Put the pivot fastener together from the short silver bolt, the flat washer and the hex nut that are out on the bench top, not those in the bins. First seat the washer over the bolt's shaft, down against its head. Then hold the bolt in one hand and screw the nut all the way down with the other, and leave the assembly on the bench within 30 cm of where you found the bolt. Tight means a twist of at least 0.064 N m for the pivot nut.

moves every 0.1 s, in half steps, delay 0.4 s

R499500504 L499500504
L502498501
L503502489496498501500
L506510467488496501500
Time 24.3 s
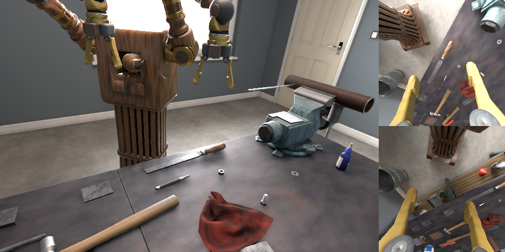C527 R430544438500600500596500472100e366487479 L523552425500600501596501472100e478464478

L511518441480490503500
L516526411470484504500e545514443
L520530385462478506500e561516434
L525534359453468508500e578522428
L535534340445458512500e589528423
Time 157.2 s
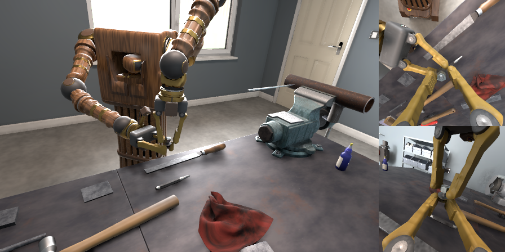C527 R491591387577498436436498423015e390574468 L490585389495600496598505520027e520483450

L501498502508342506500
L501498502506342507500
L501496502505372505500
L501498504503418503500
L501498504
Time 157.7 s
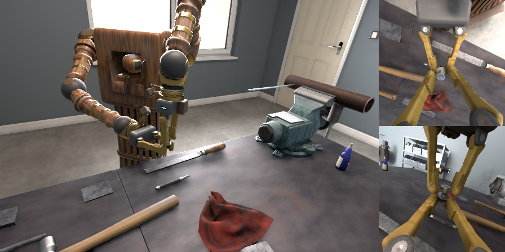C527 R491591387577498436436498423015e390574468 L490585389495600496528505596027e507479451

hold
hold
hold
L501498504500500500489
L501498504500506500500
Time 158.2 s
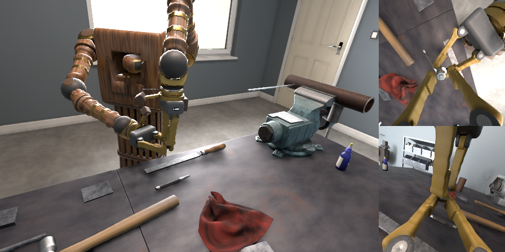C527 R491591387577498436436498423015e390574468 L490585389495600496462502592027e496478452

L501498504498518501500
L503498503497558497500
L503498503495602495497e544526472
L503498503494634493500
L503498503492650494496
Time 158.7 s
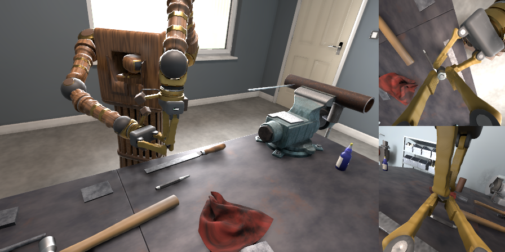C527 R491591387577498436436498423015e390574468 L490585389495600496464502593017e497478452

L502498501492656494508
L501498502492658494500
L501498502492658494500e564546469
L501498504492654494500
L503498503495626495500
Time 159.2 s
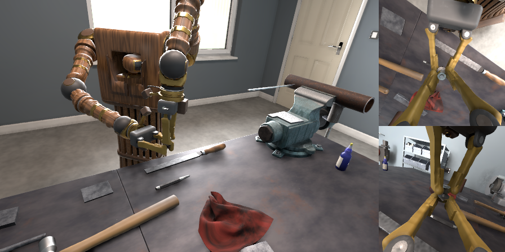C527 R491591387577498436436498423015e390574468 L490585389496600496534505594016e505478451

L503496503495596495500
L501498504497570497500
L501498504497558497500
L502498506498554499500
L503498505498558499500
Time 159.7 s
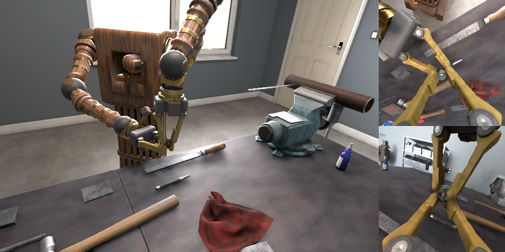C527 R491591387577498436436498423015e390574468 L490585389495600496599505516017e520483450

L503498505495584497500e524544473
L503498505495614495500
L502498506494640493500
L503498505494652491500
L503498503492656492500e531560469
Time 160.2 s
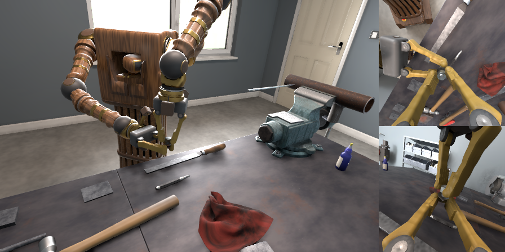C527 R491591387577498436436498423015e390574468 L490585389495600496598504480017e523485449

L503498503492652494500
L503498505495626495500
L505498505495596495500
L503498505497572497500
L503498505497560497500
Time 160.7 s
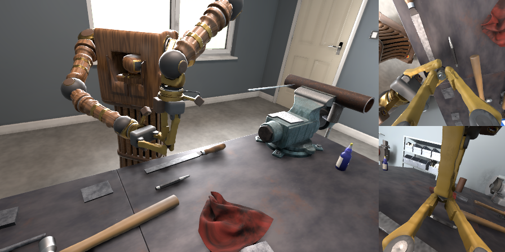C527 R491591387577498436436498423015e390574468 L490585389496600496541498409017e532491448

L503498505497554497500
L503498503497558497500
L503498503497584495500e495536474
L503498503495614495500
L503500505494638493500
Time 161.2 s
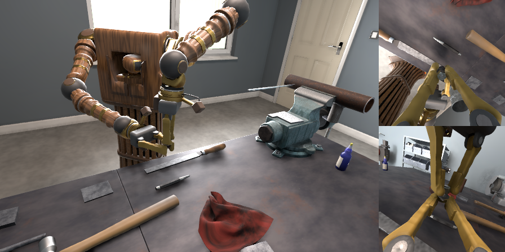C527 R491591387577498436436498423015e390574468 L490585389495600496476495403016e538496448

L503498505494650493500
L503498505492656492500
L503498505492650494500e495540474
L503500505495612495500
hold
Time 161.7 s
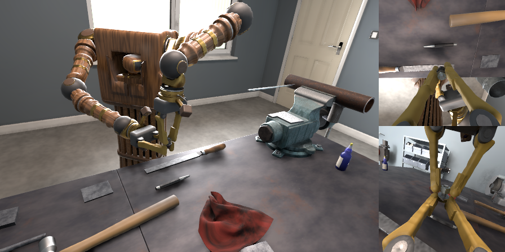C527 R491591387577498436436498423015e390574468 L490585389495600496417494445016e542501447

L503498503499528498500
hold
hold
hold
L499498504500500500500
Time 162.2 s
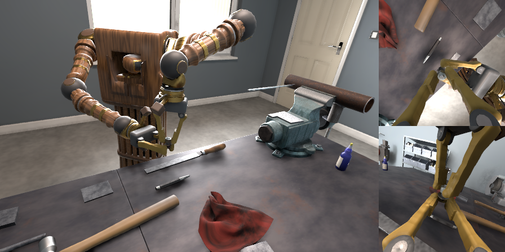C527 R491591387577498436436498423015e390574468 L490585389495600495401496512016e545505447

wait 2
L502498506
L501498504500500500500
hold
L501498504
hold
L501498504500500500510
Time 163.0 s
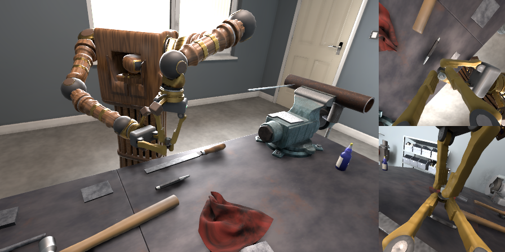C527 R491591387577498436436498423015e390574468 L490585389495600496401496514016e544505446

L502498506500496500500
L503498505500488500500
L505498505502456501500
L505498503503412503500
L503498503505374505500
L501498504506354507500e460486482
L501496504506346507500
L503498505506342509500
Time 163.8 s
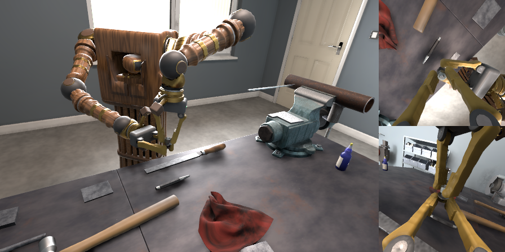C527 R491591387577498436436498423015e390574468 L490585389495600496400496507017e544505446

L503496503506340507500
L501496504508340506500e450480482
L501496504508340506500
L501498504506340509500
L503498503506340507500
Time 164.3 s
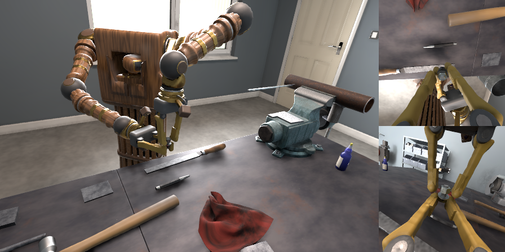C527 R491591387577498436436498423015e390574468 L490585389495600496443494418027e540498447

L501498504506340507500
L501496504508342506500e433482482
L501498504506342507500
L503498503506342507500
L501498504506340507500
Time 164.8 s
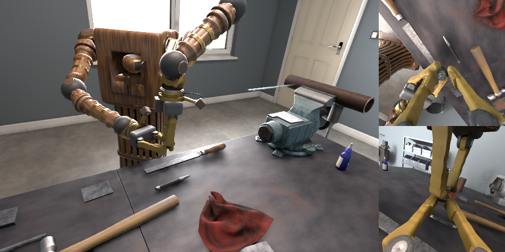C527 R491591387577498436436498423015e390574468 L490585389495600496536498407027e534492448

L501496504506340509500e427492480
L501496504506340509500
L501496504506342509500
L501498504508342506500
L501498502508342506500e422508479
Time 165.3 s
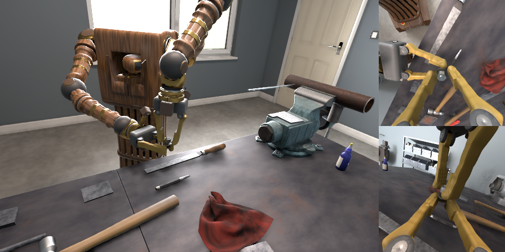C527 R491591387577498436436498423015e390574468 L490585389496600496599504488027e523485449

L501498502508342506500
L501498504506342507500
L501498504506342507500
L499498504505372505500
L501498502503418503500
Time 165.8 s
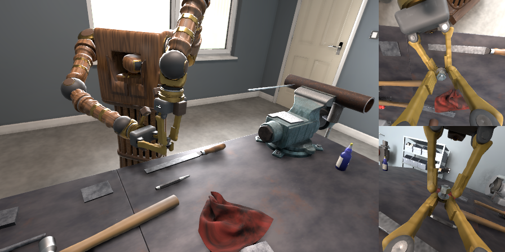C527 R491591387577498436436498423015e390574468 L490585389496600496548506587027e507479451

L501498502501460502500
hold
hold
hold
L503498503500502500489
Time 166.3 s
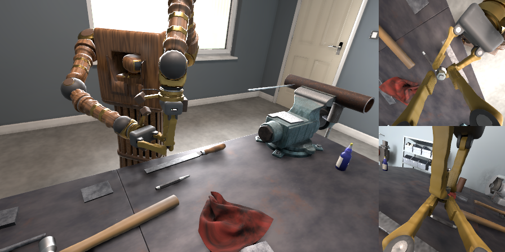C527 R491591387577498436436498423015e390574468 L490585389496600496467502594027e497478451

L501498504500506500500
L501498504500518500500
L501498504497558497500
L501498504495602495500e542526472
L501498504494636493497
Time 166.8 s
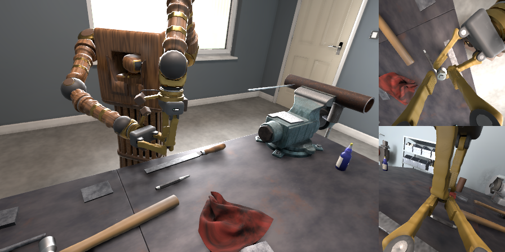C527 R491591387577498436436498423015e390574468 L490585389496600496461502592018e496478452

L503498505494650493496
L503498503492656494508
L501498504492658494500e567542470
L501498504492658494500
L501498504492658494500
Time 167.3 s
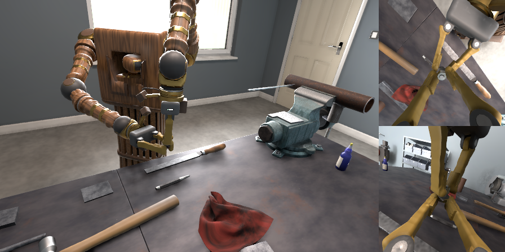C527 R491591387577497436436498423015e390574468 L490585389496600496504504600017e502478451

L503496503494658493500
L503498503494658493500
L503498503494658493500e554558469
L503498503492658494500
L503498505492658494500
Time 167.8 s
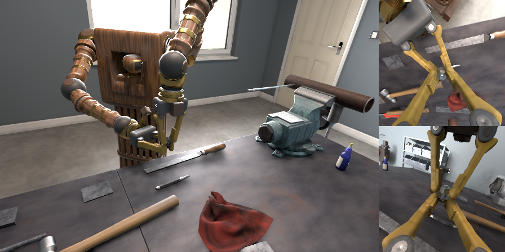C527 R491591387577498436436498423015e390574468 L490585389496600495594506535017e519483450

L503498505492658494500
L503498505492658492500e534560471
L503498503492660492500
L503498503494660491500
L503498503494658493500
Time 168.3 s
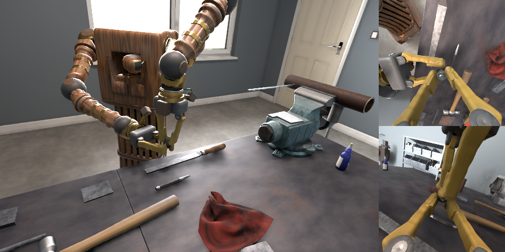C527 R491591387577498436436498423015e390574468 L490585389496600496582501443017e529488449

L503498505494658493500
L503498505492658494500e510550475
L503498505492660492500
L503498503492660492500
L503498503494658491500e500544475
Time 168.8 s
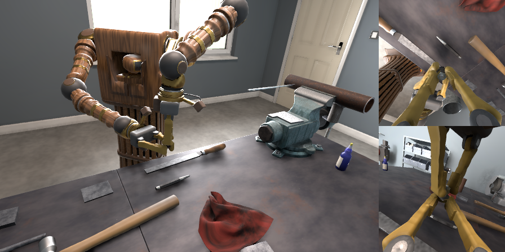C527 R491591387577498436436498423015e390574468 L490585389496600496488495401017e537496447

L503498503494650493500
L503500503497610495500
L503498505497566497500
hold
hold
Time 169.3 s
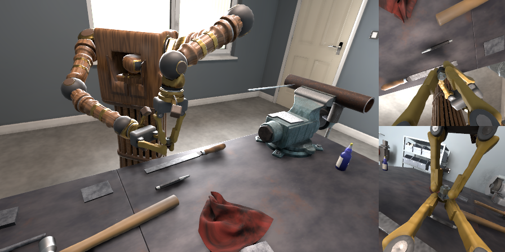C527 R491591387577498436436498423015e390574468 L490585389496600495407494464017e543502447

L503498503
hold
hold
hold
L501498504500500500500
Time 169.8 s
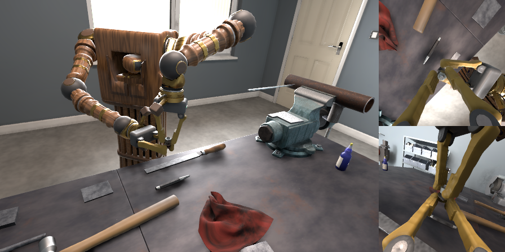C527 R491591387577498436436498423015e390574468 L490585389496600495401496513017e544506446

hold
hold
hold
L502498506500492500510
L503498505501478502500
L502498506503438503500
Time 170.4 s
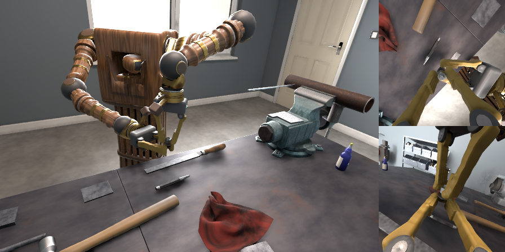C527 R491591387577498436436498423015e390574468 L490585389496600495401496514017e544506446

L502498506505396505500
L501498504506364507500e460486480
L501498504506348507500
L503496503506342507500
L503496503506340507500e452480482
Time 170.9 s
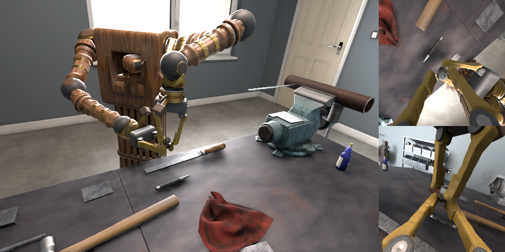C527 R491591387577498436436498423015e390574468 L490585389495600496401495489027e544504446

L501496504506340507500
L501498504506340507500
L501498504506342509500
L501498504506342509500e444482482
L501496504506340509500
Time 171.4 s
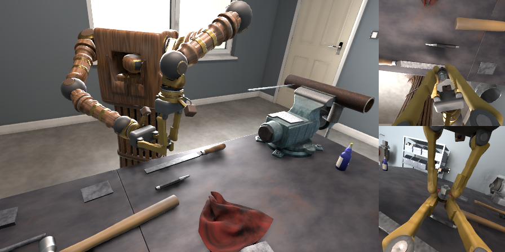C527 R491591387577498436436498423015e390574468 L490585389496600495451494413027e540499447

L503498503506340507500
L501496504508340506500e433482480
L501498504508342506500
L501496504506342507500
L501498504506342507500
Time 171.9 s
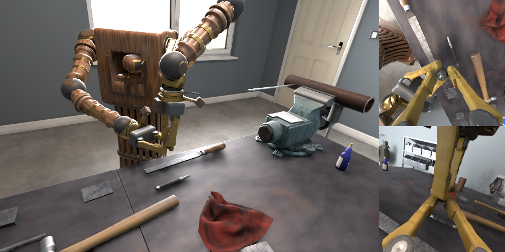C527 R491591387577498436436498423015e390574468 L490585389495600495553499415027e533492448

L501498504506340507500e427492482
L501498504506340509500
L503498503506340509500
L501496504506342507500
L501496504506342507500
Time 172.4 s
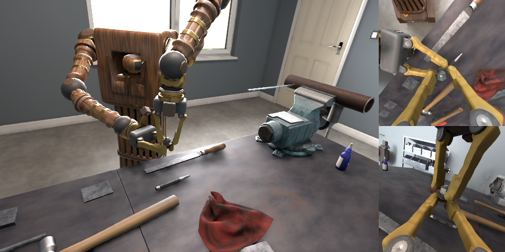C527 R491591387577498436436498423015e390574468 L490585389496600496600504507027e522484449

L501496504506342507500
L501498504506342507500e423516481
L501498504506350507500
L501498502503390505500
L501498502503436503500
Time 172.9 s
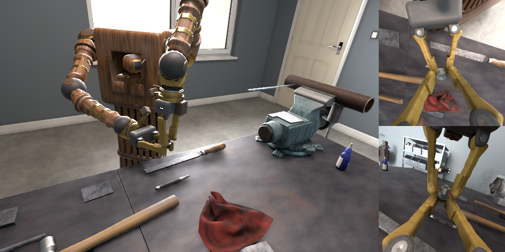C527 R491591387577498436436498423015e390574468 L490585389496600496540506591027e509479451

L501498502501472502500
hold
L501498504
hold
L501498504500502500489
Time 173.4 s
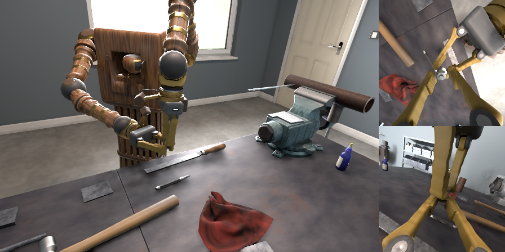C527 R491591387577498436436498423015e390574468 L490585389496600496463503593027e498478451

L501498504500506500500
L501498504499520498500
L501498504497558497497
L501498504495602495500
L503498503494634493500
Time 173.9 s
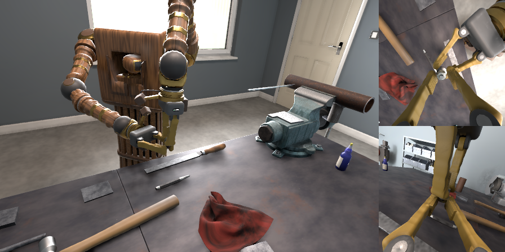C527 R491591387577498436436498423015e390574468 L490585389496600495461502592017e498478452

L503498503494650493496e562534469
L503498503494656493508
L501498504492658494500
L501498504492658494500
L501498504492658494500e560550470
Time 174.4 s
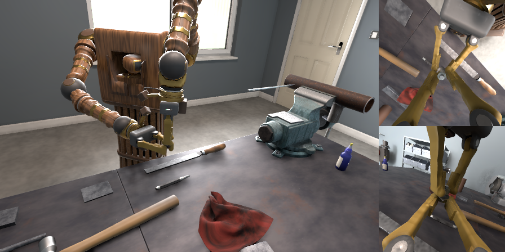C527 R491591387577497436436498423015e390574468 L490585389496600496514505599016e503478451

L501498504494658493500
L503498503494658493500
L503498503494658493500
L503498503492658492500e548560469
L503498503492660492500
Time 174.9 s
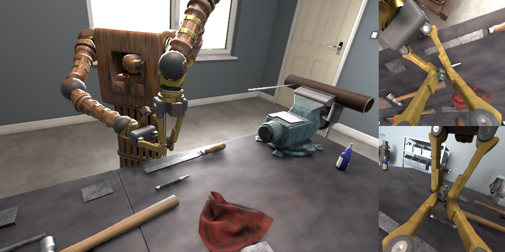C527 R491591387577498436436498423015e390574468 L490585389496600495593505535017e516482450

L503498505492660492500
L503498505494658493500
L503498505494658493500
L503498503494658493500e522558472
L503498503494658491500
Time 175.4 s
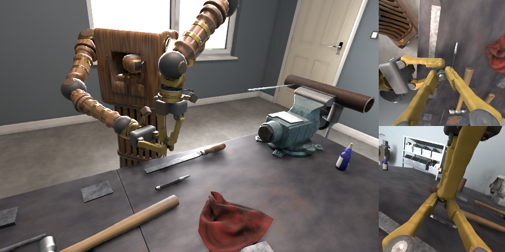C527 R491591387577498436436498423015e390574468 L490585389496600495575500434017e529489448

L503498505494658491500
L503498505494658491500e509552473
L503500505494660493500
L505500505494660493500
L505500503494660493500
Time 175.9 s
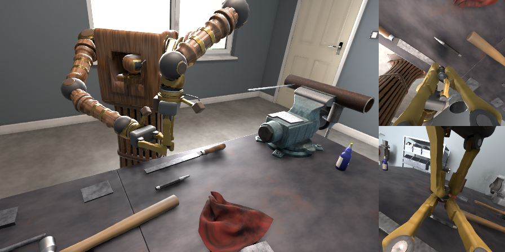C527 R491591387577498436436498423015e390574468 L490585389496600496477495403017e537496447

L503498503494650493500
L503498503495610495500
L503498503497564497500
hold
hold
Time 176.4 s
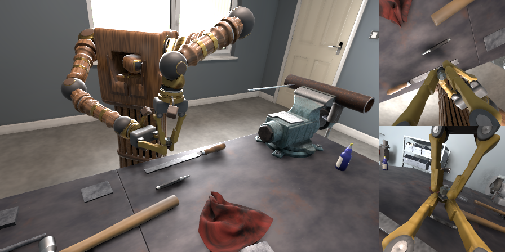C527 R491591387577498436436498423015e390574468 L490586389496600496401495484017e543504446

hold
L503498505500500500500
hold
L499498504500500500500
hold
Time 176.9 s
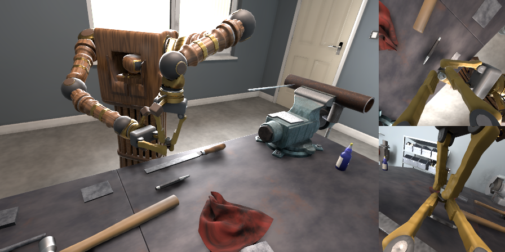C527 R491591387577498436436498423015e390574468 L490586389496600496401496513016e544505446

hold
hold
hold
L503498505500498500510
L503498505500492500500
L503498505501480502500
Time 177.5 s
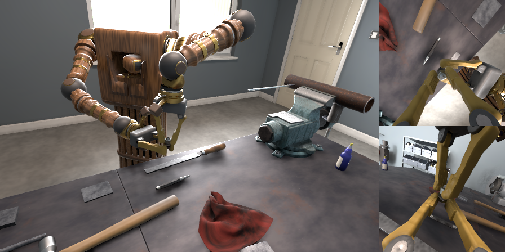C527 R491591387577498436436498423015e390574468 L489586389496600496401497513016e544505446

L503498503503440503500
L503498503503398505500
L503498503505366505500e460486482
L501498504506350507500
L501498504506344507500
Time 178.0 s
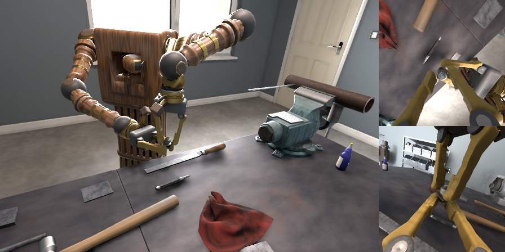C527 R491591387577498436436498423015e390574468 L490586389496600496400496503027e544505446

L501498504506340507500
L501496504506340507500e450480482
L501496504506340507500
L501496504506340507500
L503498503506340507500
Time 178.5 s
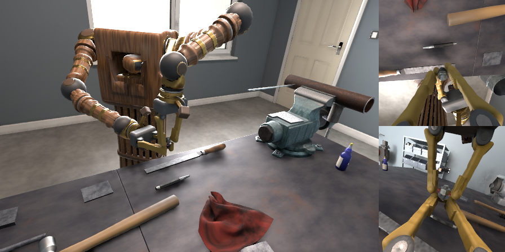C527 R491591387577498436436498423015e390574468 L490586389496600496441494419027e540499447

L501496504506340507500e442482482
L501498504506342507500
L501498504506342509500
L501498504506342507500
L501496504506340507500
